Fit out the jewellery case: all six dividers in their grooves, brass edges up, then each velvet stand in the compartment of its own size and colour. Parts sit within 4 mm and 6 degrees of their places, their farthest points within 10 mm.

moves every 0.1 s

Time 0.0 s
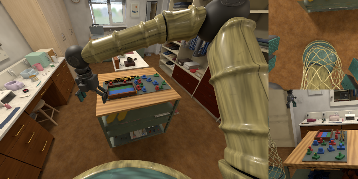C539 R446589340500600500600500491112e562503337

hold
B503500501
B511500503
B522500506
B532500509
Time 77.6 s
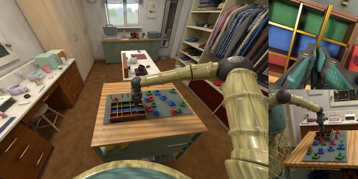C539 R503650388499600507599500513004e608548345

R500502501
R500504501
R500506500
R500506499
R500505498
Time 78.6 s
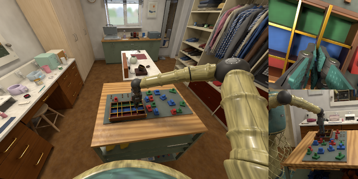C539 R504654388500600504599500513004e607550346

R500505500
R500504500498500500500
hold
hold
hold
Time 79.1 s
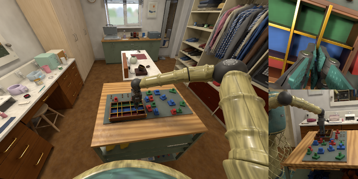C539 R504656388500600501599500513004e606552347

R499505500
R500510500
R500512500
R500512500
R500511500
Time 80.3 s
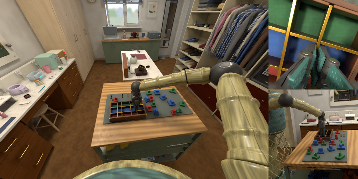C539 R504662388500600501599500513004e605555348

R500504500500500500510
hold
R500503500
hold
R500494500
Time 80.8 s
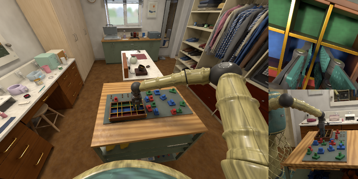C539 R504663388500600501599500513016e605556348

R500487500
R504478499
R511469498
R523467497
R536473495500501500500
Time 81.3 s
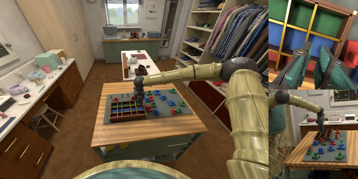C539 R511649387500600502599500513016e611548344

R545483494499502500524
R548491494499502500500
R549498494500502500500
R549504494500502500500
R546509493499502499500
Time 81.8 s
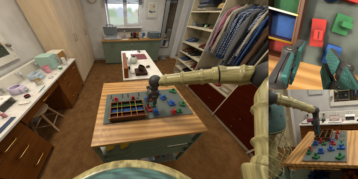C539 R537647384499600501600500509040e633546330

R542514494499502499500
R531516496
R518516498e513513492
R507511499e505509498
R502505500
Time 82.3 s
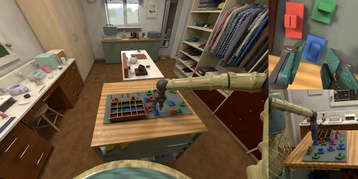C539 R549654382500600501600500508040e642551323

hold
hold
R499504500500500500494
R500508500
R500509500
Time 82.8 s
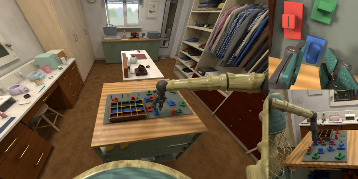C539 R549657383500600501600500508034e642551324

R500509500
R499509499
R499508499
R499506500501500500500
R500504500
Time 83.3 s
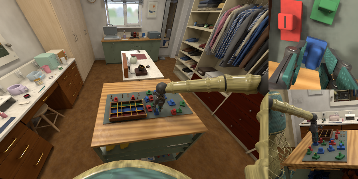C539 R549661383500600501600500508034e641553325

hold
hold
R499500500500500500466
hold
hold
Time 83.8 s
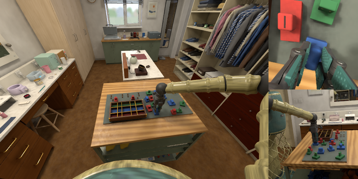C539 R549661383500600501600500508021e641554325

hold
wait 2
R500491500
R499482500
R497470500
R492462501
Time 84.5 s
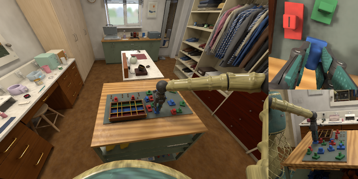C539 R548654383500600502600500508022e642550323

R482458502
R471462503
R460472504499499500500
R454483505500498500500e468492523
R450492505500498500500e464497526
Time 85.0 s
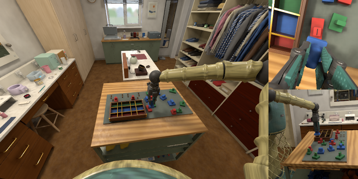C539 R532637384500600501600500510021e631541329

R449497504500498500500
R449503504
R450507504501498500500
R454511504
R460513504500499501500
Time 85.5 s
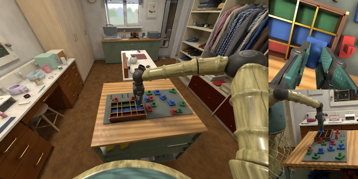C539 R505639386501600501599499513021e609541343

R473514503500499501500
R486514501
R495508500
hold
hold
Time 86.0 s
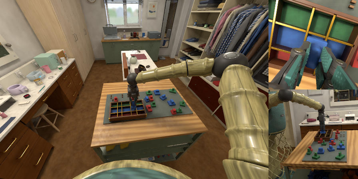C539 R497644387500600501599500513021e602544347

R500502500501500501500
R500506500502501501500
R500509500
R500509500
R500509500
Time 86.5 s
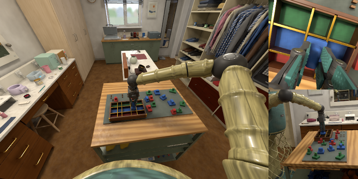C539 R497647387499600503599500513021e602546347

R500509500
R500509500
R499508500
R499510500
R499512500
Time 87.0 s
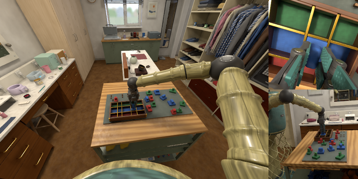C539 R497653388499600503599500513021e601548348

R500513500
R500511500
R500508500
R500505500
hold
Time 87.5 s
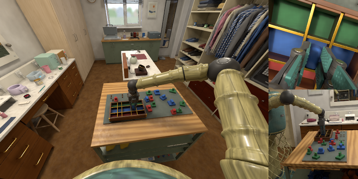C539 R497657388499600503599501513021e600551349

hold
R500502500
R500500500
R499499501499500500500
R499498502497500499500
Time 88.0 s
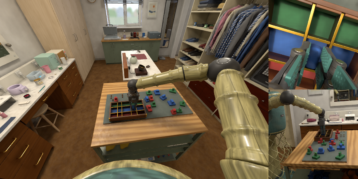C539 R497657388499600501599501513021e600551349

R500497502497500499500
R500495501
R500492500
R500489500
R500486500
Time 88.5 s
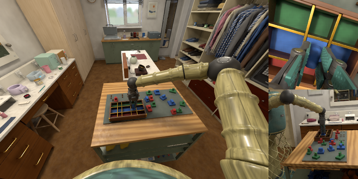C539 R497653388500600499599500513021e600550349

R500485501
R499485500
R499485500
R500486500
R500488500
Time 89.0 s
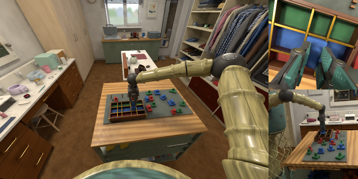C539 R497646388500600500599500513021e601545347

R500492500
R500495500
hold
hold
hold
R499502498
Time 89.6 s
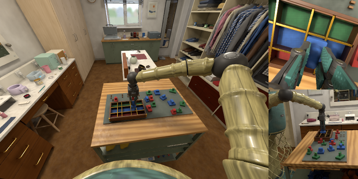C539 R497643388500600499599500513021e601544347

R500505497501500500500
R500508498
R500509499
R500510500
R500509500
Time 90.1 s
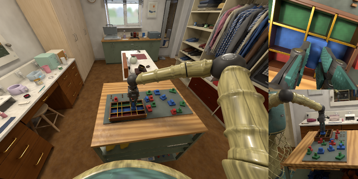C539 R497648387500600500599500513021e601546347

R500508500
R500508500
R500510500
R499512500
R499513500
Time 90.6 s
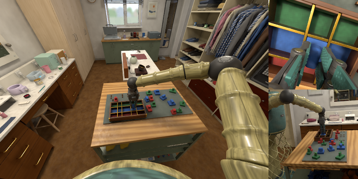C539 R497653388500600500599500513021e600549349

R500512500
R500508499
R500505499
hold
hold
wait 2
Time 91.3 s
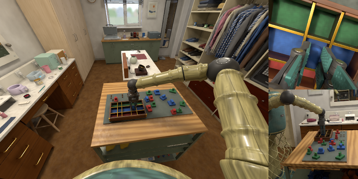C539 R497657387500600500599500513021e600551349

R500501500500500500510
R500501500500500500509
hold
hold
R500495500
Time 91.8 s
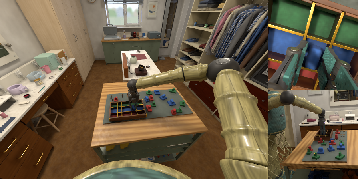C539 R497657387500600500599500513030e600551349

R500488501
R499482509
R498479521
R498481534500500500510
R498487543
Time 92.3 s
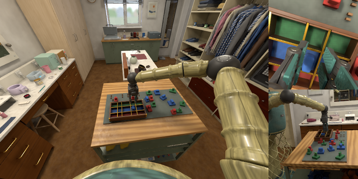C539 R497647398500600500599500513033e599548349

R498495547
R498501548
R498507546
R498512541
R499516531501500499500
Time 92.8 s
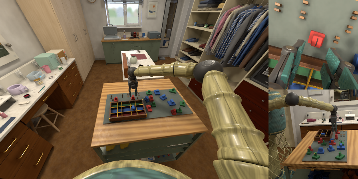C539 R496649420500600499599500513040e589555354

R499515518
R499511507
hold
hold
hold
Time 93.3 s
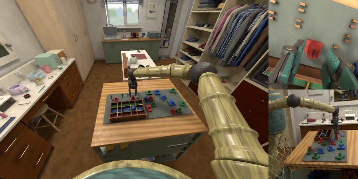C539 R496654425500600500599500513040e585559355

R500501500
hold
hold
R500500500
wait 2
R500504500500499500494
R500508500500499501500
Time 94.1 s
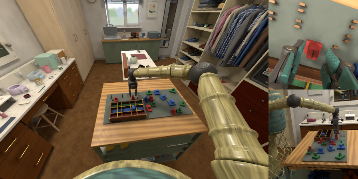C539 R496655426500600500599500513039e585559355

R499510500
R500509500
R499508500
R499507500
R500506499
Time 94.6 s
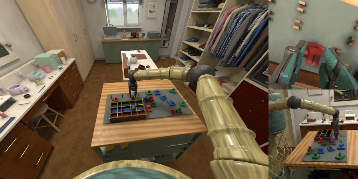C539 R496659426500600500599500514034e585563356

R501504500
R500502500
hold
R500500499500500500466
hold
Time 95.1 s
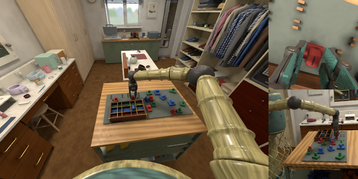C539 R496661425500600500599500514034e585563356

hold
hold
R499500500
hold
hold
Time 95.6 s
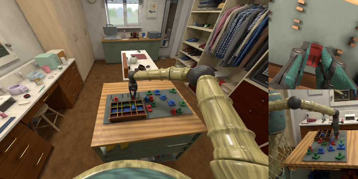C539 R496661425499600500599500514021e585563356

hold
hold
hold
R500499500
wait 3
R500490500
R499479499
R497466495
R495457489500501500500
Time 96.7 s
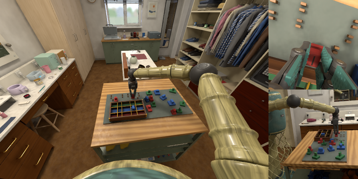C539 R496655425499600501599501514021e586558355

R490457479500506500500
R485463470500513500500
R483474466499522500500
R483484466499530500500
R483493466499533500500
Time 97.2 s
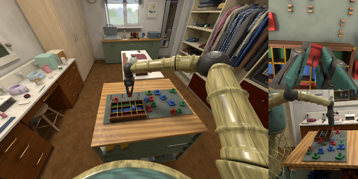C539 R488636410500600501598501482021e587544351

R483495467499534500500
R483497467499534500500
R483499466499534500500
R483502466499534500500
R484504467499534500500
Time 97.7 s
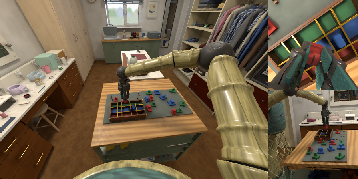C539 R479635391500600501569500427021e582534350

R484506468500534501500
R484508467500533501500
R484511466500530500500
R484513467499525500500
R488515475499515500500
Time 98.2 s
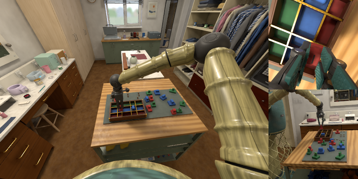C539 R471640374500600501519501402021e573527349

R493514485500506501500
R497509495
hold
hold
hold
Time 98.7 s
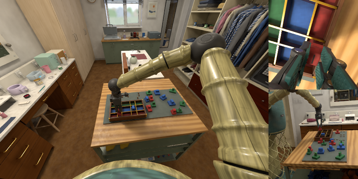C539 R469644370499600501514501401021e571527349

R500494500500500499500
R500489500
R500494499
R500503499
hold
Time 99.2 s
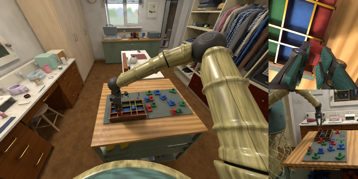C539 R469642370500600501514501401021e571526349

hold
hold
hold
R500503500500500499500
R500506500
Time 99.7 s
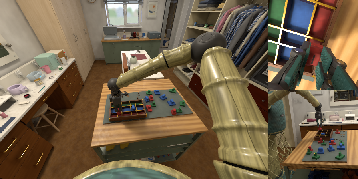C539 R469643370501600501514501401021e570527349

R500508500
R500509500
R500510500
R500509500
R500508500
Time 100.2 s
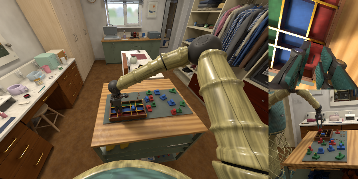C539 R469648370501600501514501401021e569529350

R500509500
R500511500
R500512500
R500512500
R500511499
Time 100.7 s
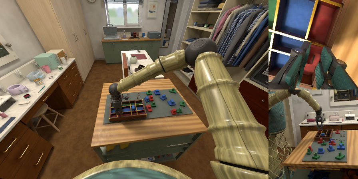C539 R469654370501600501514501401021e568533351

R500508499
R500505500
hold
R500501500
hold
hold
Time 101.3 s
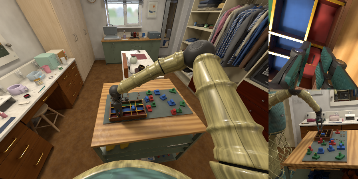C539 R469657370501600501514501401021e567534352

R500500500499500500510
R500500500499500500509
hold
hold
R499495500
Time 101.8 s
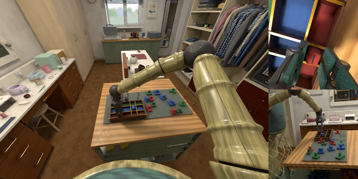C539 R469657370501600500514500401030e567534352

R499488501
R497481510
R493478524e495493498
R488480537500498499512e491500501
R485485544500497500500e488508504
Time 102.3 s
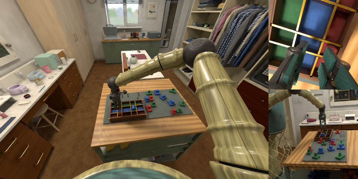C539 R465647382501600500515500401035e566532352

R484492547500497500500e485515506
R485496549501496500500
R484501549501496500500
R484506548501496500500
R485511547501497500500
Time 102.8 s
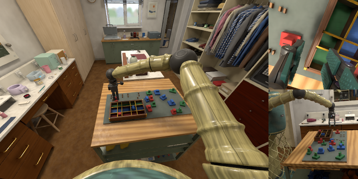C539 R457646408501600499522499402042e556543355

R487516542501498500500
R489518532501498501500
R493517518
R497512508
R500506502
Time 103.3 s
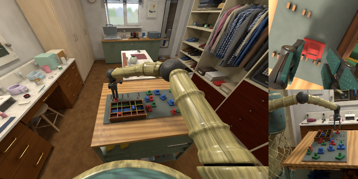C539 R453654420501600500524499403042e546556358

hold
hold
hold
R499504500500500500494
R499507500
R499509500
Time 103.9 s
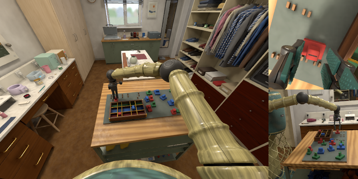C539 R453656420501600500524500403042e546557358

R500509500
R500509500
R500507500
R500505500
R500504499
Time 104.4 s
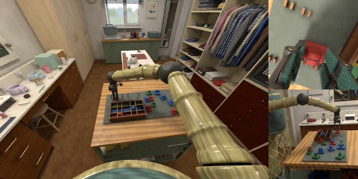C539 R453660420501600500524500403036e546559358

hold
hold
R500500500500500500464
hold
hold
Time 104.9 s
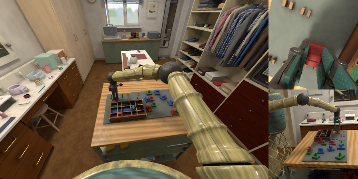C539 R453661420501600500524500403023e546560358

hold
hold
hold
R500491500
R500481499
R500469497
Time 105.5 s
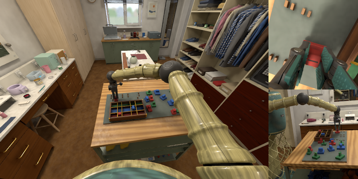C539 R453657420501600500524500403023e546557358

R500461492500499500500e506471495
R501458482500496500500e511466494
R502461472500491500500
R503473467499481500500
R503485467499472499500
